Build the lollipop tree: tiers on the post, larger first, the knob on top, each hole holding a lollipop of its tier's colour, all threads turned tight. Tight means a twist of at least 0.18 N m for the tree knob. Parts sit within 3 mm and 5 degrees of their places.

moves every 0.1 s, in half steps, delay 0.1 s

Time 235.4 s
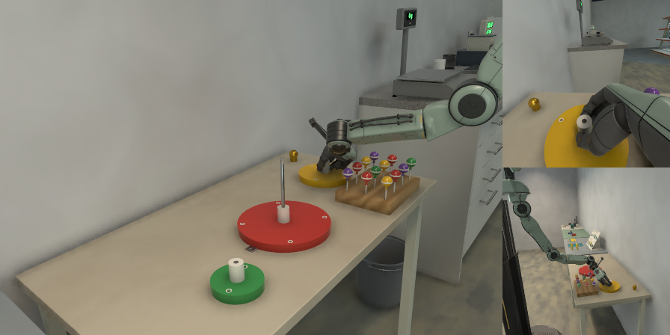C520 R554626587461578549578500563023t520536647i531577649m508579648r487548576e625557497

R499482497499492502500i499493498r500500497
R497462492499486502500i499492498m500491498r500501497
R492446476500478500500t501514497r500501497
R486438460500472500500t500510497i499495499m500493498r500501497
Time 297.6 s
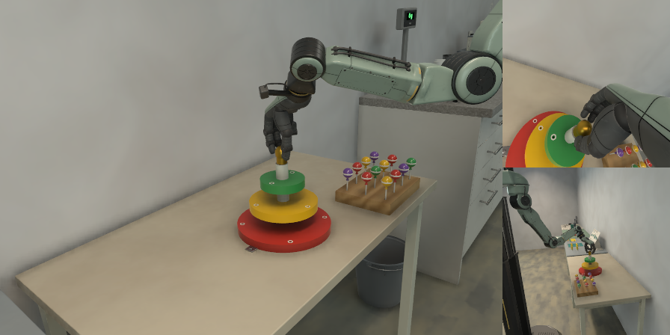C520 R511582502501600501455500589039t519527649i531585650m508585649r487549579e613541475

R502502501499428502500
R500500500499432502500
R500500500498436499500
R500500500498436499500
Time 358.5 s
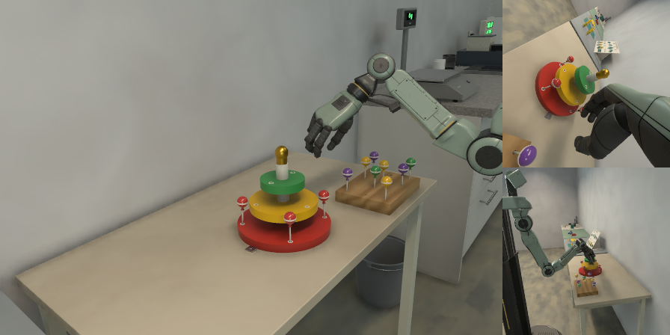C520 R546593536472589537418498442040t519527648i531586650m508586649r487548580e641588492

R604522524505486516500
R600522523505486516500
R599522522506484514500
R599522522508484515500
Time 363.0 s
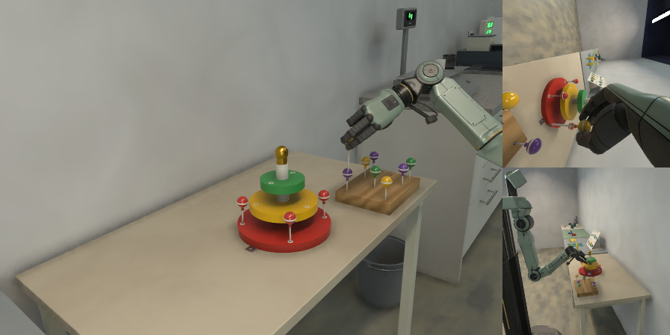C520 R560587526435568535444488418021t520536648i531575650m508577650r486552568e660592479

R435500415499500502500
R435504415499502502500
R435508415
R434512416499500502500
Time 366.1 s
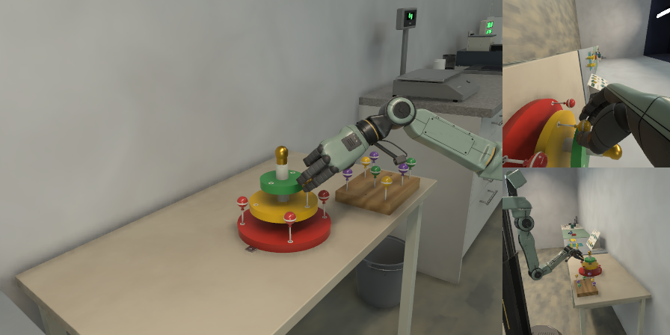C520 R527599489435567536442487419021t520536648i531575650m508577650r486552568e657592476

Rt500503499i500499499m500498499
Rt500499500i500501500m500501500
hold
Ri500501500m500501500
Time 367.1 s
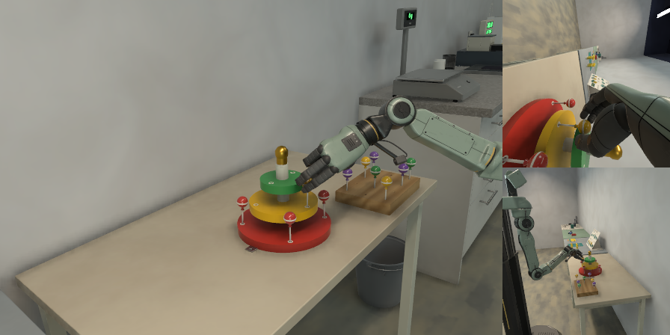C520 R527599489435567536442487419036t519529648i531584650m508584650r487549573e657592476

R509490495r500500505
R519482494r500500503
R536476500504504493500
R549476513509510487500t500498500i500502500m500502500
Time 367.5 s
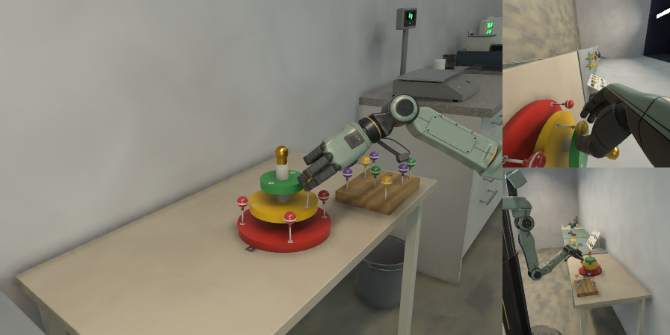C520 R531596489436567536442488419037t519528648i531584650m508584650r487549579e659592476

R559486538513514482500r500500501
R567496564513518478500
R566502579514518476500
R561508584515518474500
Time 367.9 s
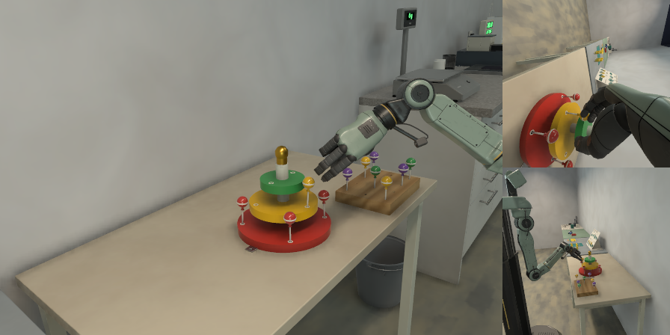C520 R545594499450572549433504426040t519527648i531586650m508586650r487549580e661592475

R556514586517520475500
R553516586517520475500
R554518589516520472500
R552518590516520472500
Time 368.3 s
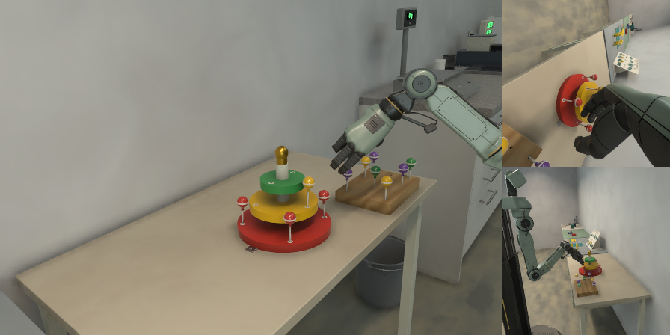C520 R558597518471572563426525437040t519527648i531586650m508586650r487549580e659592477

R552520588516520472500
R553524586516520472500
R551524586516520472500
R551526583515520474500
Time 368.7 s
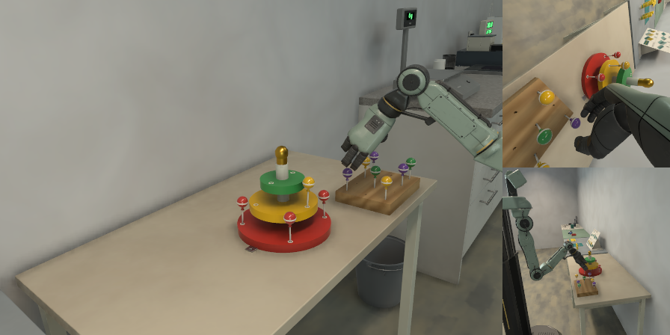C520 R571602538496568573426546452041t519527648i531586650m508586650r487549580e656592479

R538524568512516479500
R526518546510510485500
R513508524506506492500
R504502506502502496500
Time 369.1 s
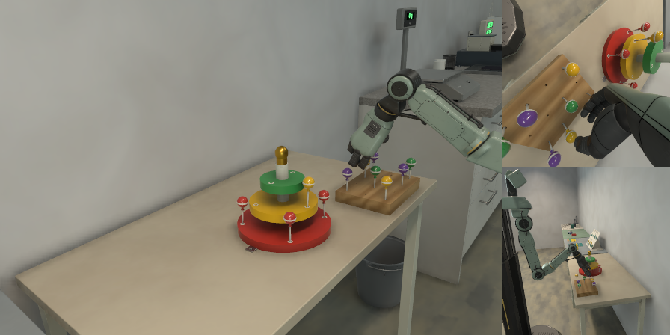C520 R580606551512562578429560463041t519527648i531586650m508586650r487549580e654592481

hold
hold
hold
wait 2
R501512516
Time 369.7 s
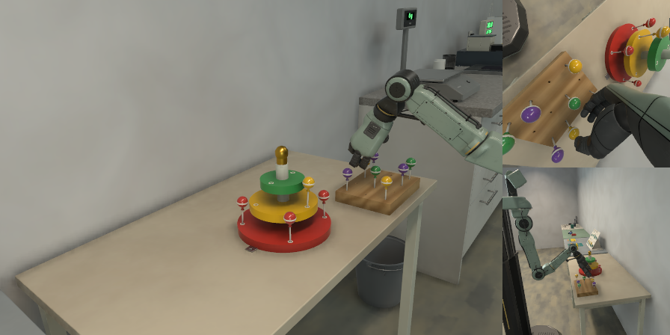C520 R580606551513562578429561464041t519527648i531586650m508586650r487549580e654592481

R504526533
R505532540
R506530538t500501500i500498500m500498500
R506522529t500505500i500495500m500495500
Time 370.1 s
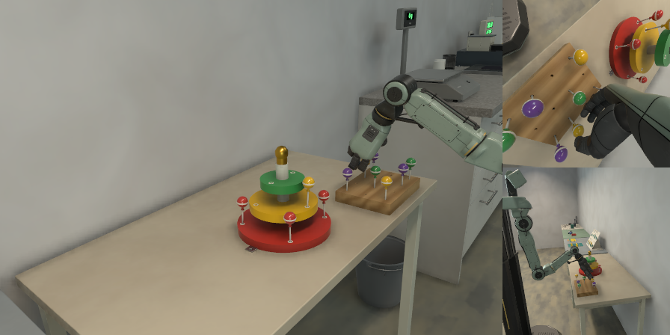C520 R581611558513562578429561464040t519527648i531586650m508586650r487549580e654592482

R503512517t500508500i500492500m500491500
R499504506t500510500i500490500m500490500
R500502500t500509500i500495500m500495500
Rt500498500m500495500
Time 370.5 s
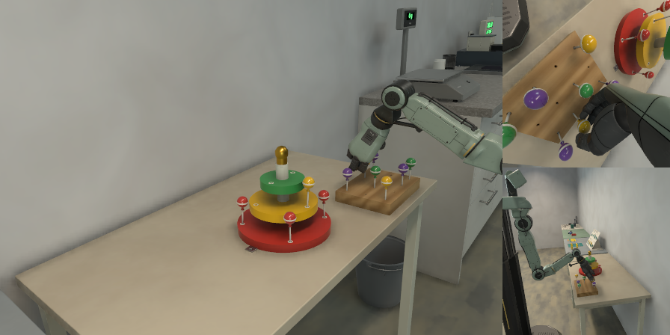C520 R581614562513562578429561464024t519534649i531577650m508577650r487549580e654592482

Rt501503499i499498499m500498499r500500499
Rt502509497i499495498m499496497r500500496
Rt501513497
R500496500t501509498i499497499m500497499r500500496
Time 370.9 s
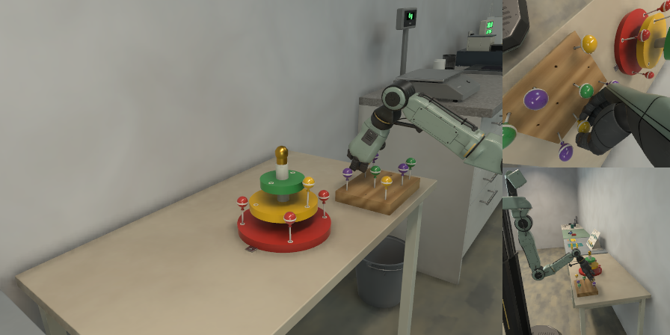C520 R581614561513562578429561464022t519535648i531576650m508575649r487549577e654592482

R500480500t501509498i499495499m500496499r500500497
R500462500m500495499r500500497
R499448502t501509498r500500497
R496444500r500501497
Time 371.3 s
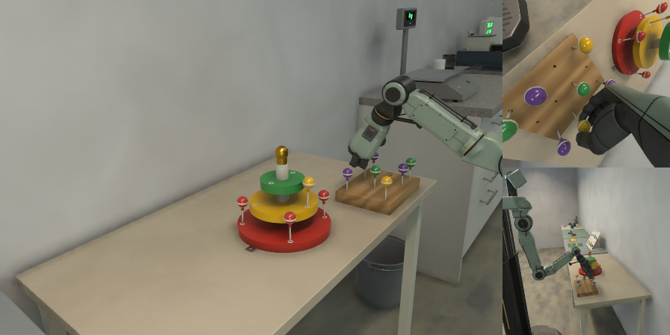C520 R581608561513562578429561464022t519535648i531576650m508576650r487549573e652591484

R475450492t501511497r500501497
R448460483t501512497i499494498m500495498r500501497
R423466475t501513497i499493498m500494498r500501497
R409468468500500500500r500501498
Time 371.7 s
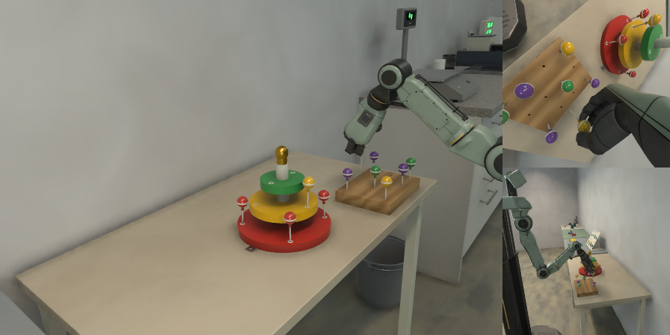C520 R574598559513562578429561464021t519535648i531576650m508575650r487550569e641589489

R402470463r500502499
R400474462
R401476460499498502500
R403478457
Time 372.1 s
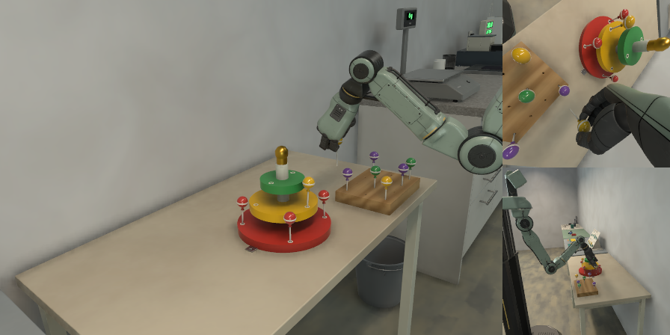C520 R551591551513561578429561464021t519535648i531576650m508575650r487552568e624583491

R404480455
R405482453
R407484450
R408486446499496502500
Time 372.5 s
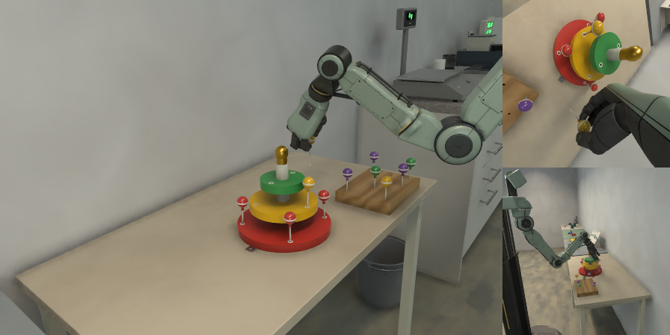C520 R530587541513561578429561464021t519535648i531576650m508575650r487552568e609575489

R410488442
R415490438
R418492431
R421494425
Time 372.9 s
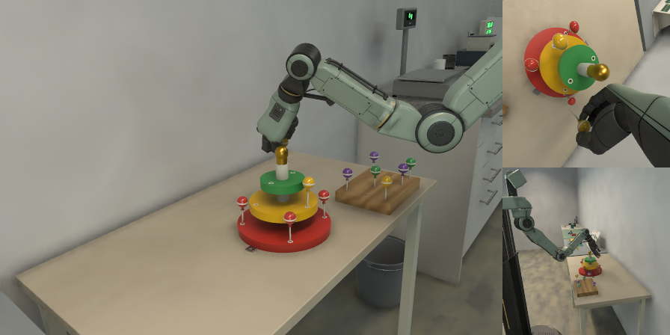C520 R510585528512561578430561463021t519535648i531576650m508575650r487552568e595565484

R431498419
R444504410499496502500
R461510403
R479514403
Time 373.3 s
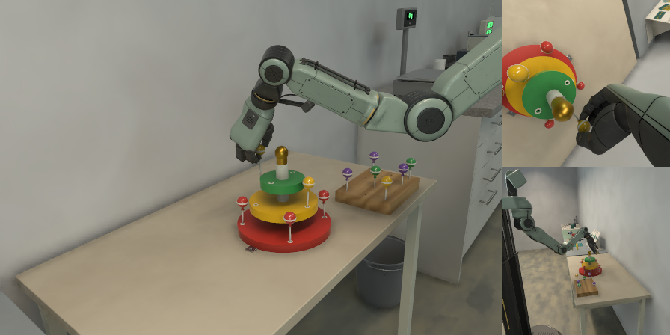C520 R496585512512561578430561463021t519535648i531576650m508575650r487552568e588558478

R495520424
R505522453
R506516478
hold
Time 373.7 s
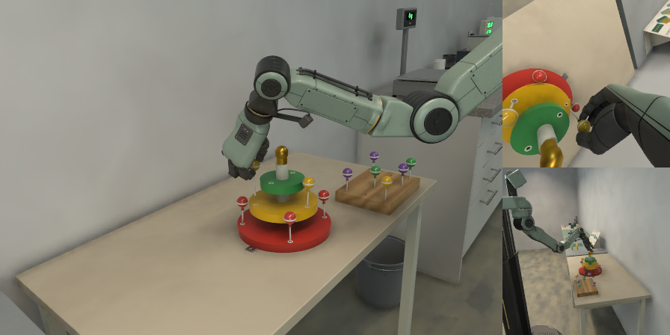C520 R494589494511561578430560462021t519535648i531576650m508575650r487552568e588558469

hold
hold
hold
hold
hold
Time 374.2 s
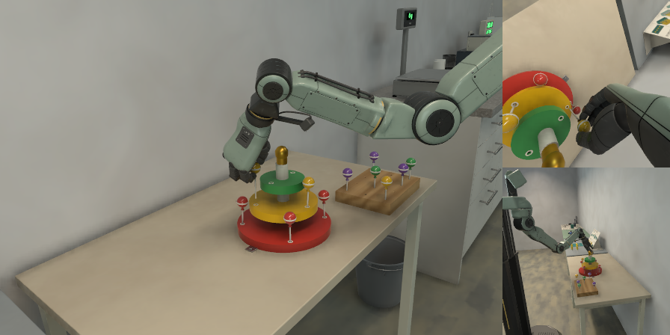C520 R494589494510562578430560462021t519535648i531576650m508575650r487552568e588558469

Rt500513497i499494499
hold
hold
hold
R501508503
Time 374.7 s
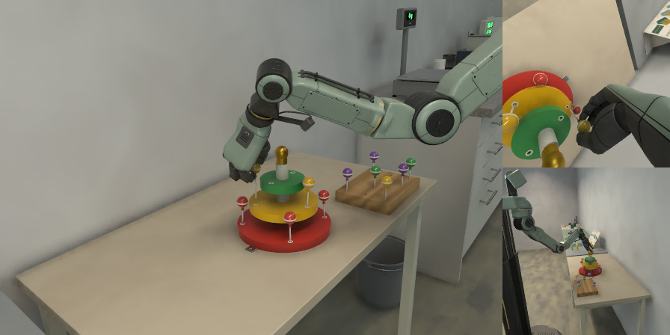C520 R494589494510562578430560462021t519535648i531576650m508575650r487552568e588558469

R502518505
R500520504
R498516504
R499512502
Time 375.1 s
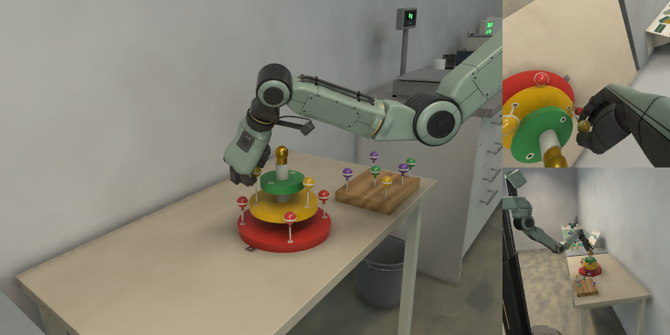C520 R494593495510562578430560462021t519535648i531576650m508575650r487552568e589559470

R499512502
R498512499
R498514499
R499514497
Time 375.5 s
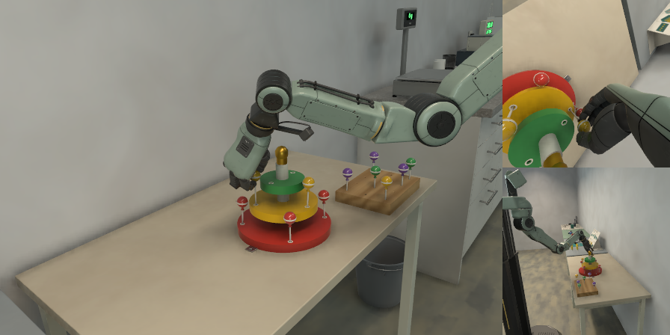C520 R494596495510562578430560462021t519535649i531576650m508575650r487552568e589559470

R500514496
R500510496
R501506498
R500504500
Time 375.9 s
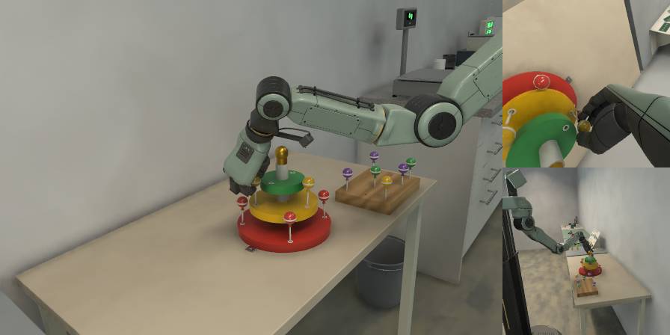C520 R493598495510562578430560462021t519535648i531576650m508575650r487552568e589559469

hold
hold
Rt501510497i500495498m500496498
Rt500503499i500498499m500499499
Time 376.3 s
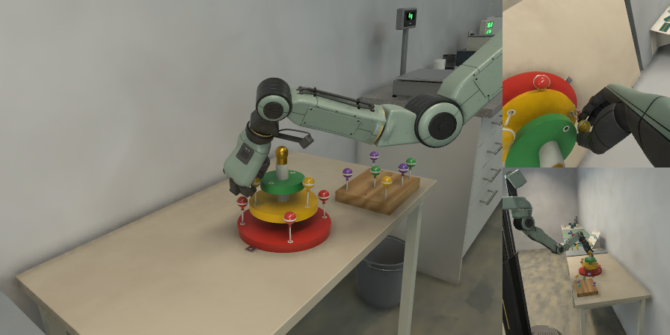C520 R493599495510562578430560462021t518535648i531576650m508575650r487552568e589559469

R500498500t500499500i500501500m500501500
hold
Ri500501500m500501500
Rt500499500i500501500m500501500
Rt500497500i499503500m500503500
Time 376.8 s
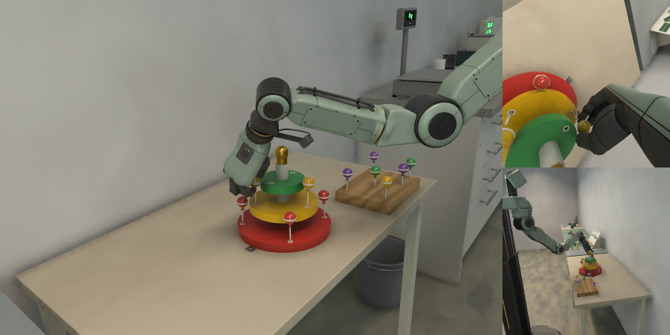C520 R493599495510562578430560462025t518534649i531578650m508577650r487552568e589559469

Rt500493500i499507500m500508500r500498503
Rt501495500i500506500m500506500r500497507
Rr500497508
R501498498t501500500r500499507
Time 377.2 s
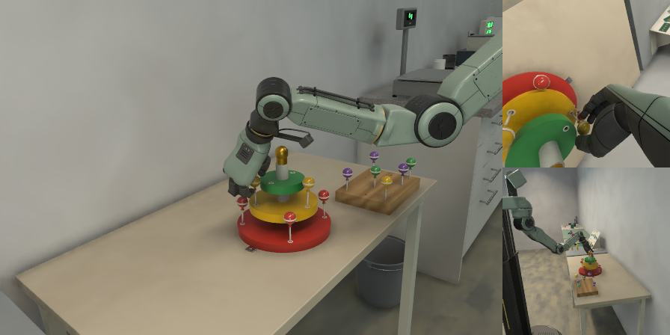C520 R493599495510562578430560462037t519528649i530584650m508584650r487549573e589559469

R499492488r500500505
R501484480i500499500r500500503
R513476473491502505500
R531470473479506510500t500498500i500501500m500502500
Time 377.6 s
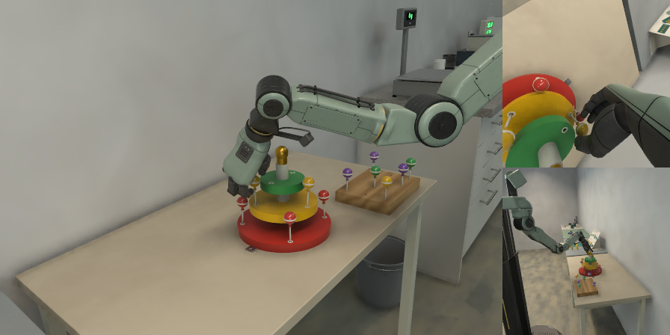C520 R494596491510563577430559461037t519528649i531584650m508584650r487549579e590560468

R549472486473508514500i500502500
R559476498471510513500
R565480508470510512500
R567482517470510512500
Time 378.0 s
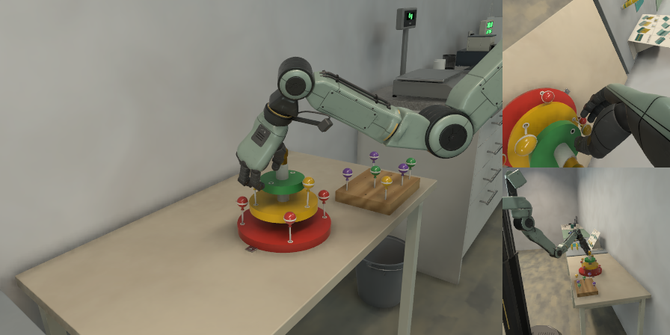C520 R504591488506578563422543455041t519526649i531586650m508586650r487549579e600570473

R569486523469510514500
R571488528469512514500
R572492535470512512500
R571494537470510512500
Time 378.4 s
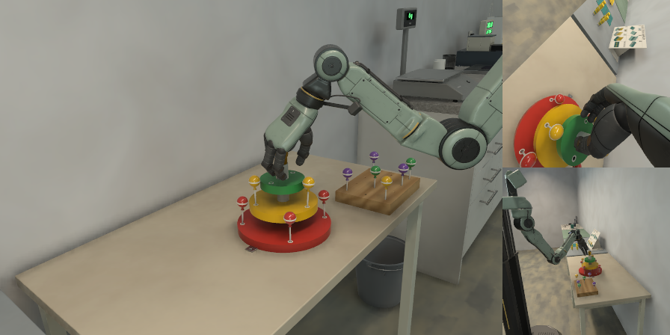C520 R519588492500591542414522453041t519526649i531586650m508586650r487549579e614579480

R568498538469510514500
R569500541469510514500
R571502542469510514500
R570502543469510514500
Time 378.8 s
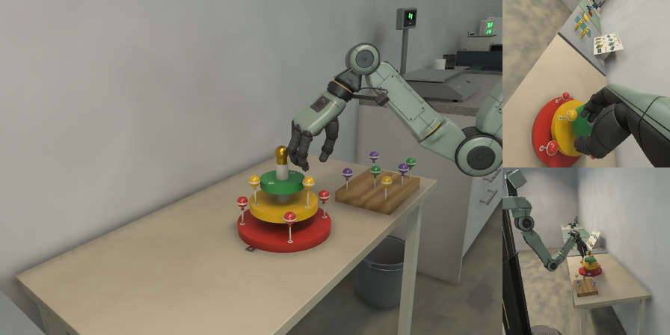C520 R534588499491598520410501457041t519526649i531586650m508586650r487549579e630586486

R572506544469510514500
R570508543470510512500
R570510543470510512500
R571514546469510514500
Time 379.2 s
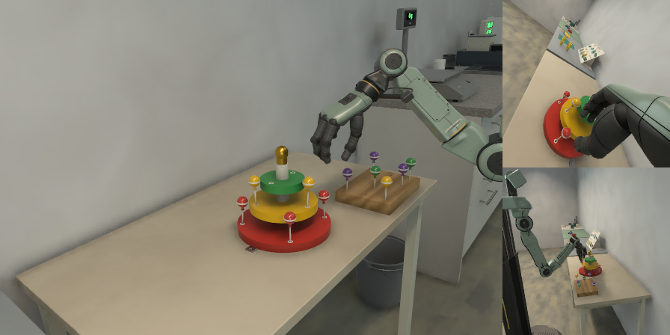C520 R550589507481598498408481466041t519526649i531586650m508586650r487549579e647590487

R573516547469508514500
R574518545469508514500
R572522544469510514500
R572526544470510512500
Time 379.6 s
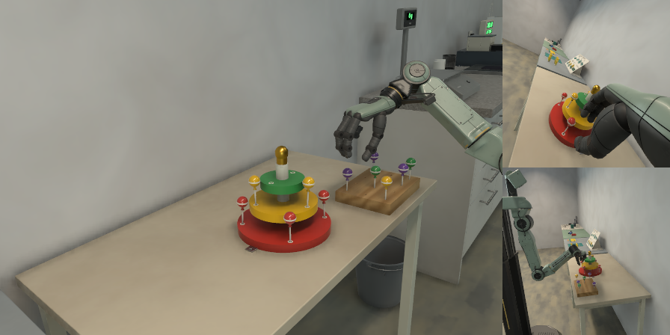C520 R566592516468592476410463479041t519526649i531586650m508586650r487549579e659592482

R574530543471508513500
R575532542471508513500
R573538538470508512500
R572542535470508512500
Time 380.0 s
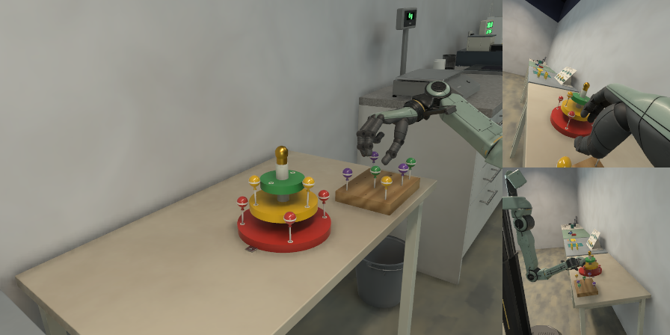C520 R582597525456580459414449495041t519526649i531586650m508586650r487549579e663592477

R559542525475508510500
R543538512481506506500
R522524504487502503500
R506510501
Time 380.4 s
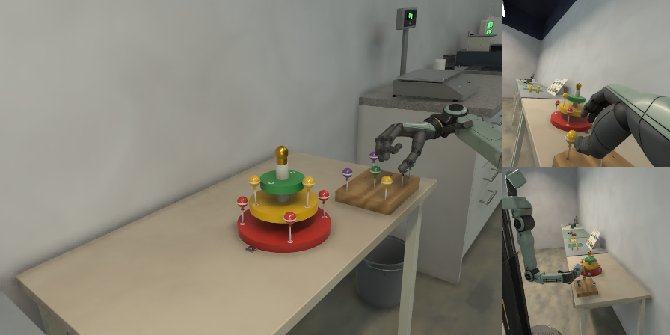C520 R593605529446567449419443510041t519526649i531586650m508586650r487549579e664593475

hold
hold
hold
hold
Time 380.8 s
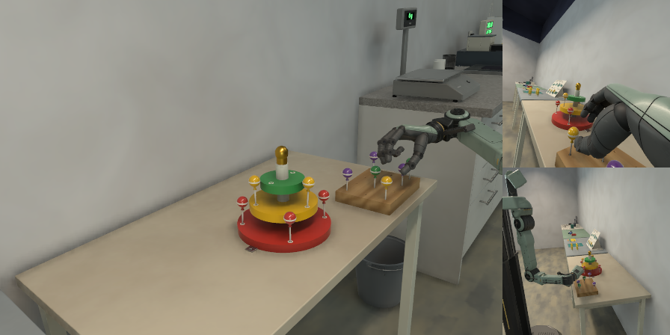C520 R593605528447567448418443510041t519526649i531586650m508586650r487549579e664593476

hold
R489514490
R478528480
R473534473
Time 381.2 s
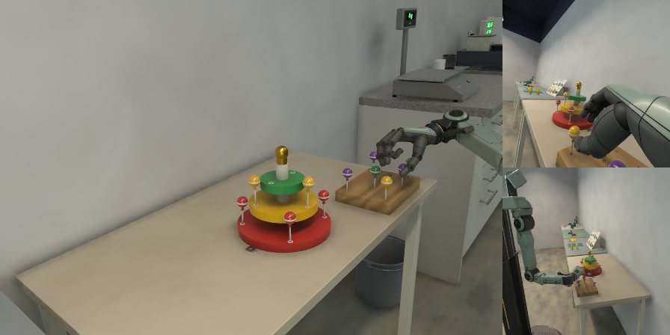C520 R591608526447567448418443510041t519526649i531586650m508586650r487549579e665593474

R474534472t500502500i500498500m500498500
R481524480t500506500i500494500m500495500
R489514490t500509500i500491500m500491500
Rt500511500i500489500m500490500
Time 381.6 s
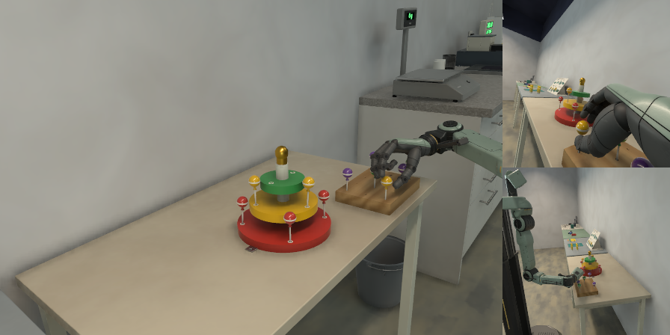C520 R587613522447567448418443510033t519530649i531582650m508583650r487549579e665592471

Rt500504500i500494500m500495500
R501500498t500499500i500498500
Rt501504499i499496499m500498499
Rt501510497i499494498m499496498r500500497
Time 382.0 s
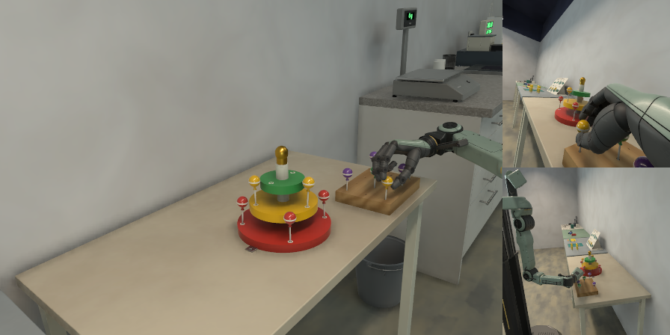C520 R586614522447567448418443510023t519534649i531577651m508576650r487549579e666592471

Rt502514496i499492497m499494497
R500498500r500500496
R500482500t502513496i498490497m500494498r500500497
R500464500t501509498i499493498m500496499r500500497
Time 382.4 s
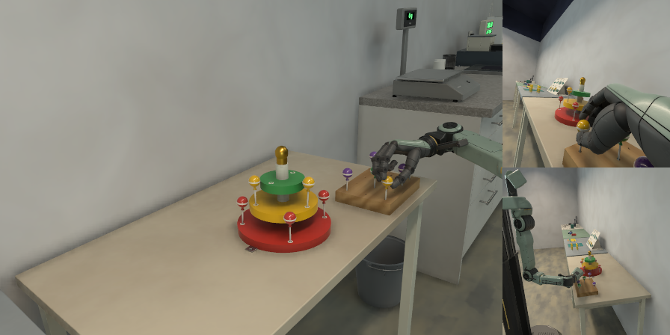C520 R586612522447567448418443510020t519536648i531576650m508575649r487549575e666592471

R500448500r500500497
R496442500m500497499r500501497
R475450501r500501497
R451462500
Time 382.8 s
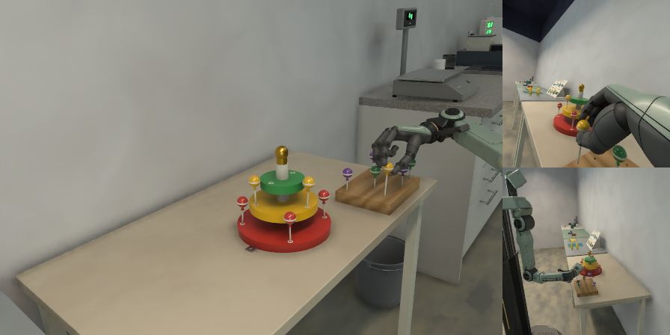C520 R584601522447567448418443510021t519535648i532576650m508574649r487550571e665592472

R426468501t501511497i498493498r500501497
R408468501t501512497i498492498m500496499
R401472502500502500500t502513497r500501498
R399474502t502514497i499491498m500495499r500501499
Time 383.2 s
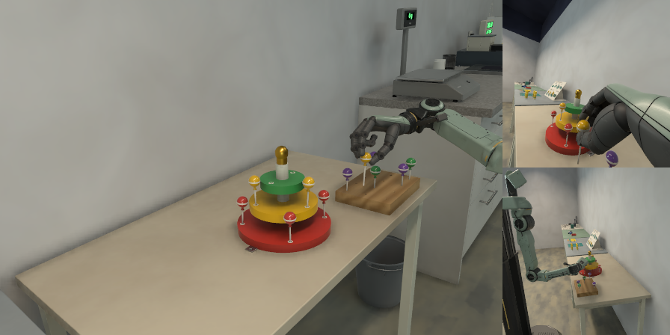C520 R565594522448567448418444510020t519536648i531576650m508574649r487551568e661592481

R397476501501504503500m500495498
R397478501
R395482500499504502500
R396486498
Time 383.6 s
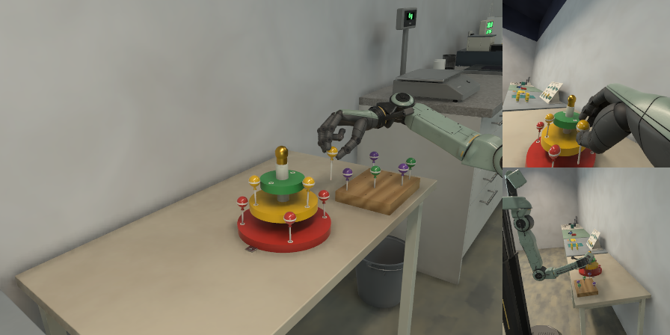C520 R542589522447567448418444511020t519536649i531576650m508574649r487551568e651590490

R396494498502504501500
R401500498502504501500
R424506496
R452514499
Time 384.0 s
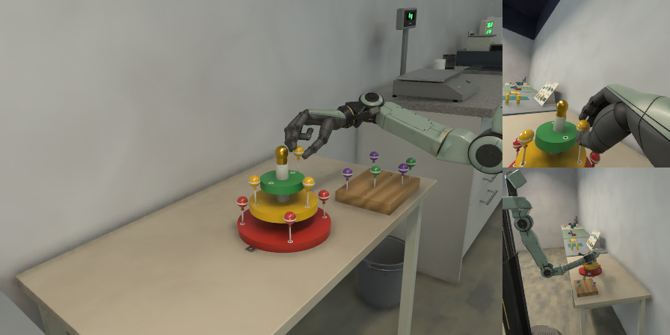C520 R521589522447567449418444511020t519536649i531576650m508574649r487551568e639587496

R477512502
hold
R500500500t502512497i498492498m500497499
R500500500500502500500t502510497i498493498m500498499
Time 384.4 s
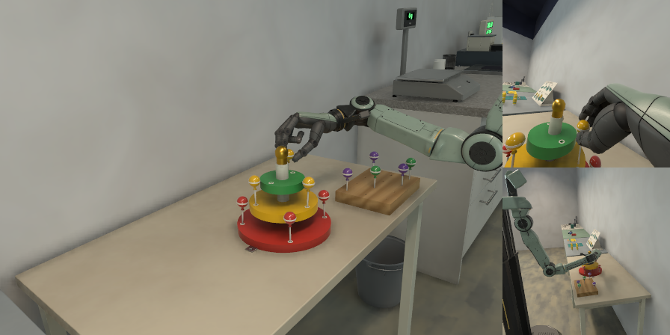C520 R518590522446567449419443512020t519536649i531576650m508574649r487551568e638586497

hold
hold
hold
hold
hold
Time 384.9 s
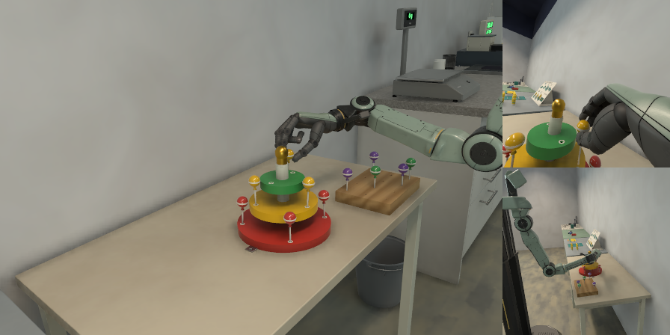C520 R518590522446567450419443512021t519536648i531576651m508575649r487551567e638586497

R500508500
R497514501
R496514500
R496512500
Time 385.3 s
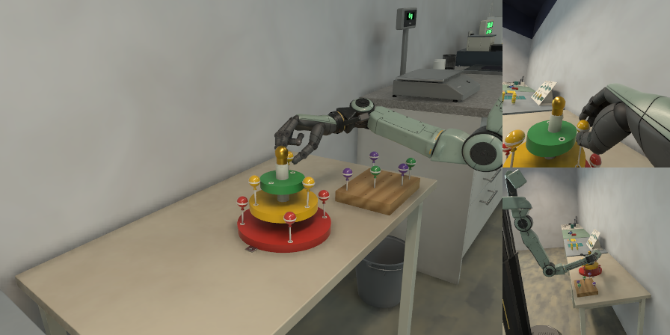C520 R518593522446567450419443512021t519536648i531576651m508575649r487551568e638586497

R496512500
R496512500
R497512501
R497512501
